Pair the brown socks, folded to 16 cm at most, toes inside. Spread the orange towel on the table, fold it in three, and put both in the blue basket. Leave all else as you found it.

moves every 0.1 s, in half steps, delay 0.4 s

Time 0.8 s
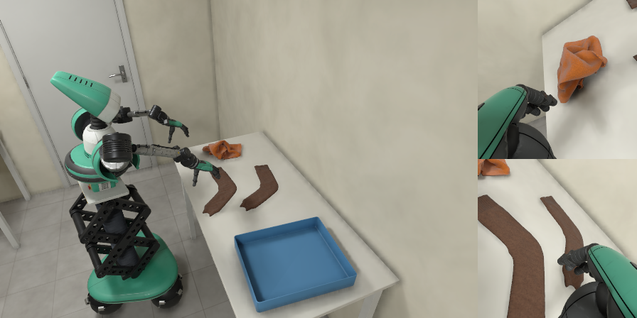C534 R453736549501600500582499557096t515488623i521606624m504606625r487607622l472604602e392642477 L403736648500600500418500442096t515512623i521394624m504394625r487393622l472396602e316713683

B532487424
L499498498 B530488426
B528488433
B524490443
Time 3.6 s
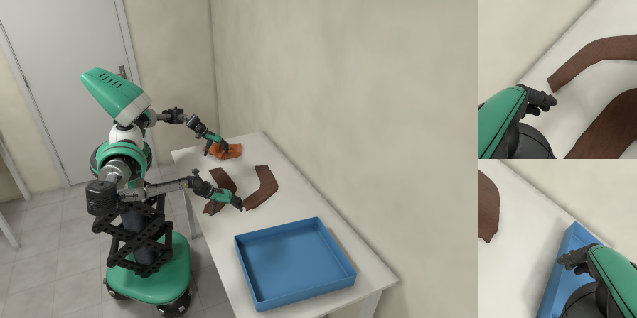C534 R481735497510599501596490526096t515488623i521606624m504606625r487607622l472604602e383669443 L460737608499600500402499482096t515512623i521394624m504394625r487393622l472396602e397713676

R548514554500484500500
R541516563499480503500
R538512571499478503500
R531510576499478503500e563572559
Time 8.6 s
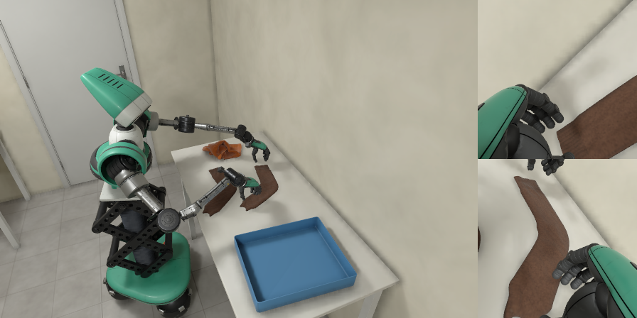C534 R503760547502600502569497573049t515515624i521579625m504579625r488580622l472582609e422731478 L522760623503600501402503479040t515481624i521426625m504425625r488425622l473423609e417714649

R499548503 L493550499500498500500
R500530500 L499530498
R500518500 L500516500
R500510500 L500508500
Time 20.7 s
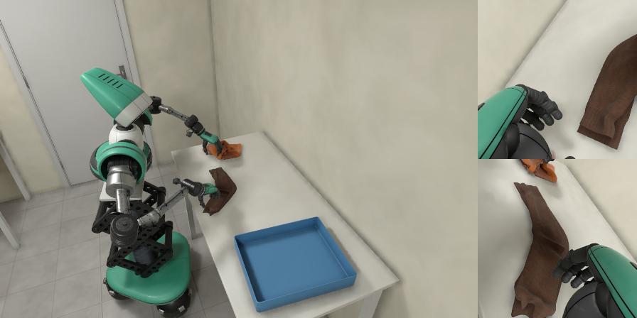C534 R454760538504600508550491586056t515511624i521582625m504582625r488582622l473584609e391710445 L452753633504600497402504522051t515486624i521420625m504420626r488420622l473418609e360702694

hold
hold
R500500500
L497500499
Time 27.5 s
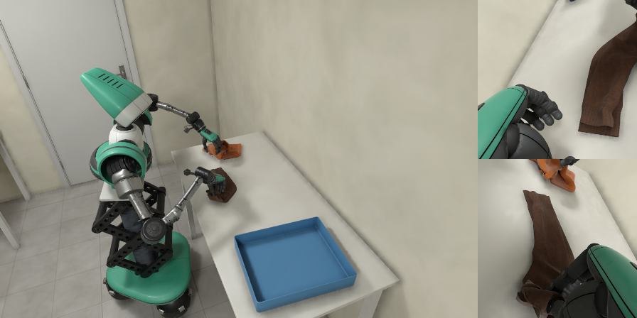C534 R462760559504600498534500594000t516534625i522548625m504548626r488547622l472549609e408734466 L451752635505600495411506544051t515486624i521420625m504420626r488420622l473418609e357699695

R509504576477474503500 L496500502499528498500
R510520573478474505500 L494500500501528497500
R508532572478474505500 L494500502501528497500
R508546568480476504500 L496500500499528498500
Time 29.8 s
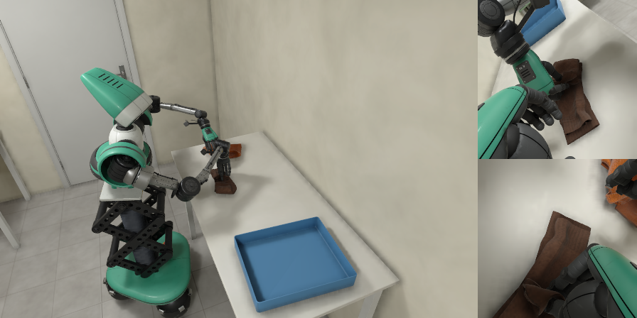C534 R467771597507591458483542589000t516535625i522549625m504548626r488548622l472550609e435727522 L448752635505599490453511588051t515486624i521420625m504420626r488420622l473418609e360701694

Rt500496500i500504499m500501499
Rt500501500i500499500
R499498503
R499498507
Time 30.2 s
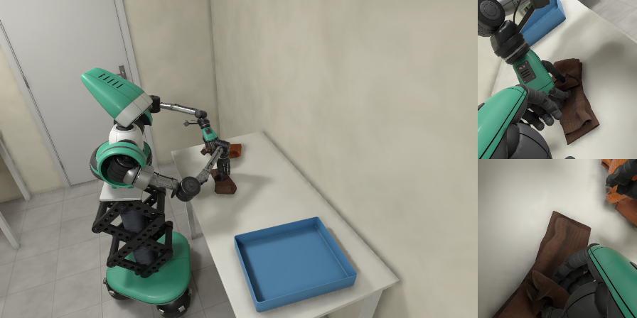C534 R467771597507591458483542589034t515523624i521571626m504574626r487571622l472573610e435727522 L448752635505599490453511588051t515486624i521420625m504420626r488420622l473418609e360701694

R497494514
R496492521
R494490528
R491488532502500499500
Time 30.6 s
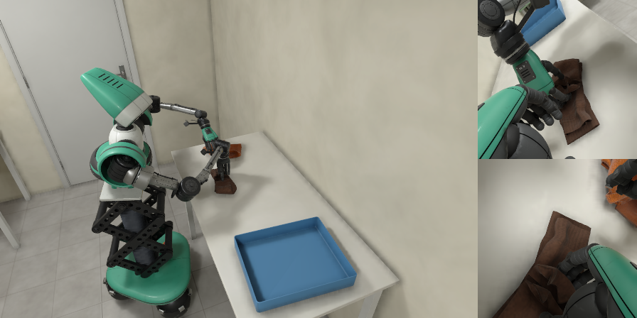C534 R467771597507591458483542589041t515519624i521575625m504575625r488575621l472576609e435727522 L448752635505599490453511588051t515486624i521420625m504420626r488420622l473418609e360701694

R493480531504506498500
R495472524506512498500
R498460516507520497500
R499452507511526495500
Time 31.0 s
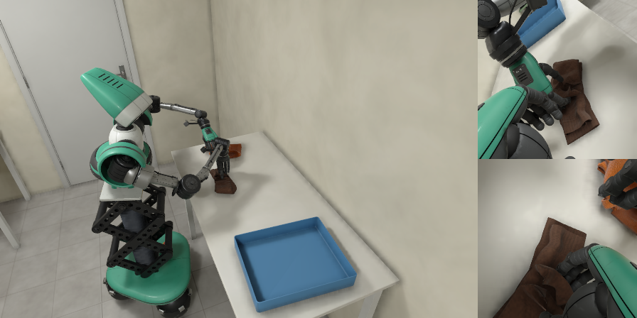C534 R467770601507591458483542589040t515519624i521574625m504575625r488575621l472577609e435726526 L448752635505599490453511588051t515486624i521420625m504420626r488420622l473418609e360701694

R502446495513532495500 L502500499
R506446483514534497500 L501500497
R515452462514534497500 L504502494
R522460442513532495500 L504504490
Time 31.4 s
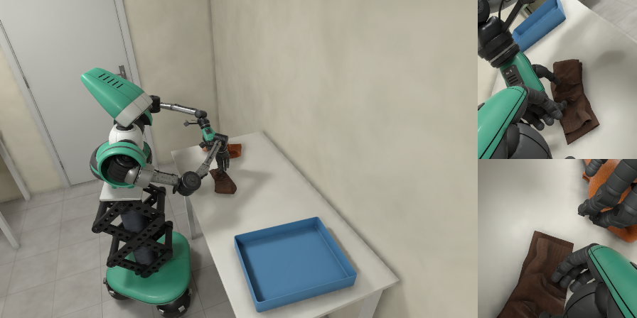C534 R465764607506592461491540591040t515519624i521574625m504575625r488575621l472577609e435725528 L448752635505599490453511588051t515486624i521420625m504420626r488420622l473418609e360701694

R529470417511530495500 L507506486e513500499
R537478399511528495500 L507506484e513500499
R541482388510528498500 L508508484e514508497
R542482386510528498500 L508510482
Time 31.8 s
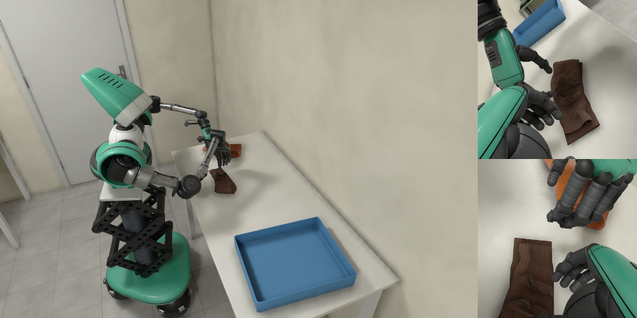C534 R467754604501595469513531594040t515519624i521574625m504575625r488575621l472577609e436725522 L448752635505599490453511588051t515486624i521420625m504420626r488420622l473418609e360702694

R541482388509528496500 L510508483
R540484386509528496500 L508508484
R540482386509526496500 L510508483
R542482386509526496500 L510510483
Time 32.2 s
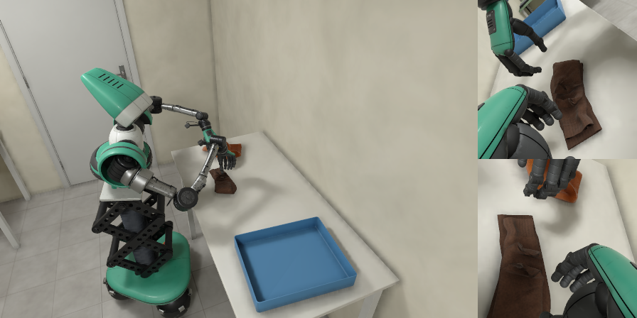C534 R473749585498597477533522592040t515519624i521574625m504575625r488575621l472577609e434729504 L450754632505599490453511588051t515486624i521420625m504420626r488420622l473418609e363703694

R541482388509528496500e464486422 L510510481
R541482388512528497500 L508508482
R540482386511528495500 L508508484
R540484386509528496500 L508508484
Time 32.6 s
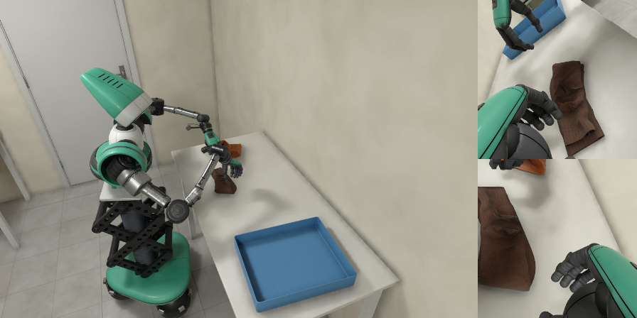C534 R482746563497599485551514585040t515519624i521574625m504575625r488575621l472577609e428729486 L451755629505599490453511588051t515486624i521420625m504420626r488420622l473418609e366705692

R538484396507526497500 L508508484
R534486408507522497500 L507506486
R526490431506516498500 L507506491
R517492452504512498500 L504504494
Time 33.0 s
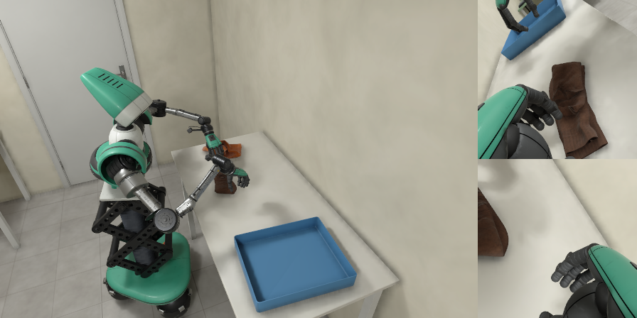C534 R490742540498600494567506574040t515519624i521574625m504575625r488575621l472577609e420726471 L453757625505599490453511588051t515486624i521420625m504420626r488420622l473418609e369707691

R509496475 L502502495
hold
R500500500500500500500
hold
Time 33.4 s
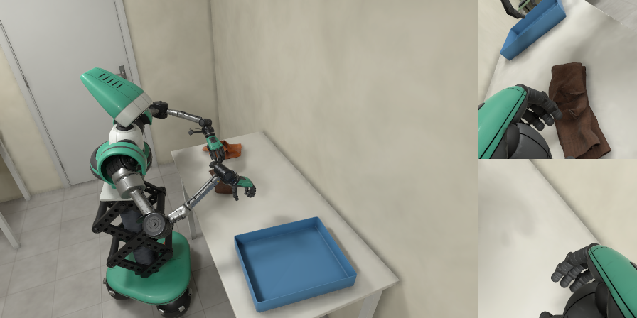C534 R496739522500600499578501563040t515519624i521574625m504575625r488575621l472577609e414723463 L455759622505599490453511588051t515486624i521420625m504420626r488420622l473418609e371709690

R500498500
R500498500
hold
L499498503
hold
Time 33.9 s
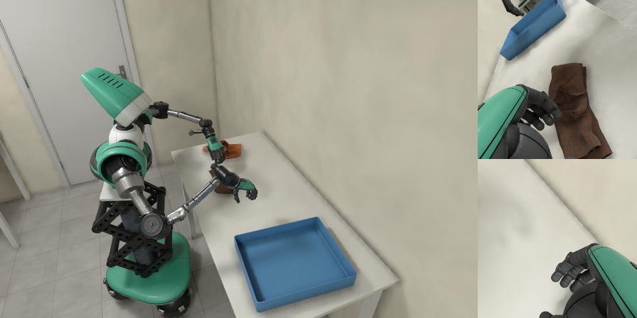C534 R498739518500600500580500561040t515519624i521574625m504575625r488575621l472577609e413722462 L455759622505599490453511588051t515486624i521420625m504420626r488420622l473418609e372710690

hold
hold
L503520501t500503500i500498500m500498499r500497500l500498500
L507540501
L507558501m500498500r500498500
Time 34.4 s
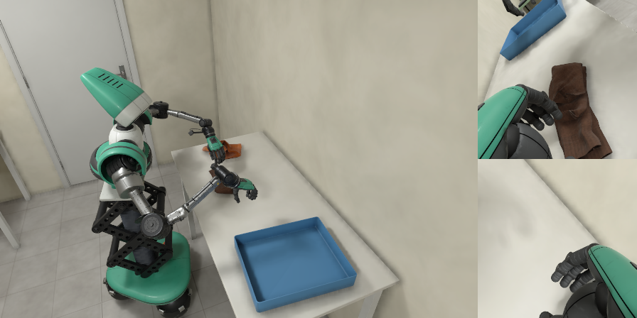C534 R498739518500600500580500561040t515519624i521574625m504575625r488575621l472577609e413722462 L455759622505599490453511588051t515486624i521420625m504420626r488420622l473418609e371710690

L506560500
L503552501502500499500
L501538502
L500524500
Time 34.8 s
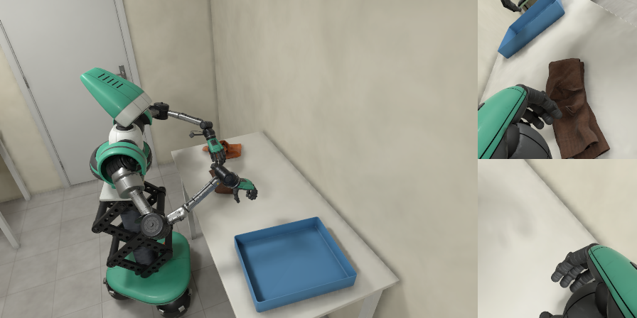C534 R498739518500600500580500561040t515519624i521574625m504575625r488575621l472577609e413722462 L456764622505599490453511588054t515488624i521419625m504418625r488418622l472416609e372711690

L500518500
L500510500
hold
Lt500500501
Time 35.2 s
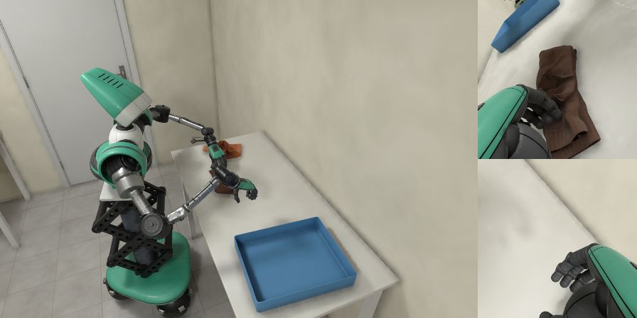C534 R498739518500600500580500561040t515519624i521574625m504575625r488575621l472577609e413722462 L457774622505599491453510588055t515488624i521418625m504418625r488418622l472416609e373715688

Lt500500501
hold
L499508498t499495500i500505500m500505500r500505500l500505500
L500506496
L502506495i500505500m500505500r500505500l500505500
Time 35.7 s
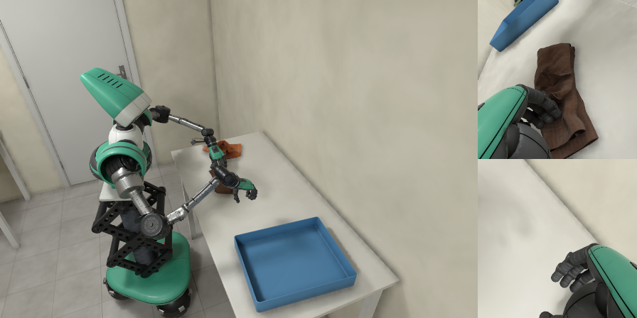C534 R498739518500600500580500561040t515519624i521574625m504575625r488575621l472577609e413722462 L457775622505600491453510588055t515488624i521418625m504418625r488418622l472416609e373715688

L503504492t500495500i500505500m500505500r500505500l500505500
L503504492t500495500m500505500r500505500l500505500
L503504492t500495500i500504500m500505500r500505500l500505500
L503504492t500495500i500504500m500505500r500505500l500505500
L503504492t500495500i500504500m500505500r500505500l500505500
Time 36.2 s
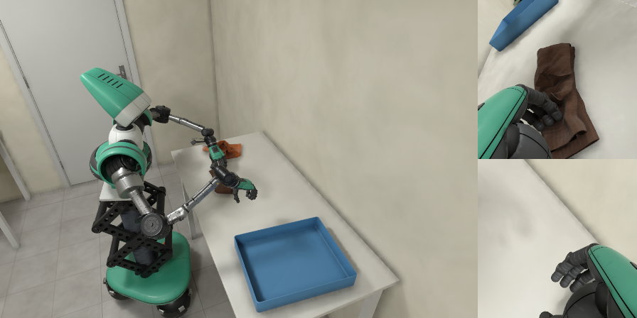C534 R498739518500600500580500561040t515519624i521574625m504575625r488575621l472577609e413722462 L457775622505600492453510588050t515488624i521423625m504422625r488422622l472421609e373716687

L501504493t500494500i500504500m500505500r500505500l500505500
L501504493t500494500i500504500m500505500r500505500l500505500
L503504492t500494500i500504500m500505500r500505500l500505500
L503504492t501494500i500504500m500505500r500505500l500505500
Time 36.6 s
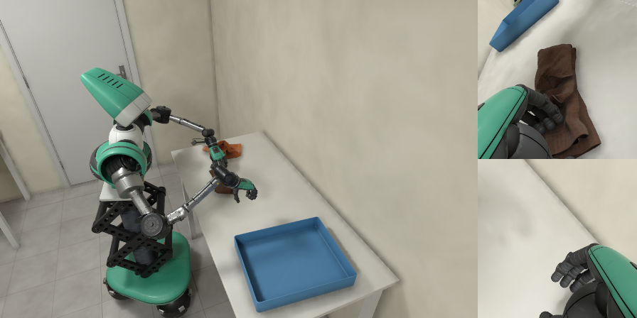C534 R498739518500600500580500561040t515519624i521574625m504575625r488575621l472577609e413722462 L458775621505600492453510588042t515485624i521428625m504428625r488429622l472427609e374716687

L503504492t501494500i500504500m500505500r500505500l500505500
L503504492t500493500i500504500m500505500r500505500l500505500
L503506492t500493500i500504500m500505500r500505500l500505500
L501504493t500493500i500504500m500505500r500505500l500505500
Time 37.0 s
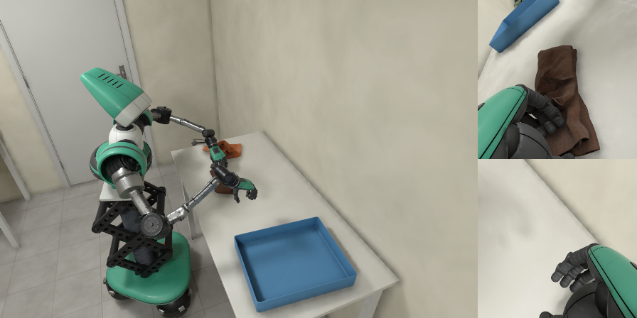C534 R498739518500600500580500561040t515519624i521574625m504575625r488575621l472577609e413722462 L458775619505599491453510588032t514481625i521433625m504435625r488435622l472433609e375717686

L501504493t500493500i500504501m500506500r500505500l500505500
L503504492t500493500i500504501m500506500r500506500l501505500
L503506492t500493500i500505500m500506500r500506500l501505500
L502506495t500492499i500507499m500506499r500506500l500505500
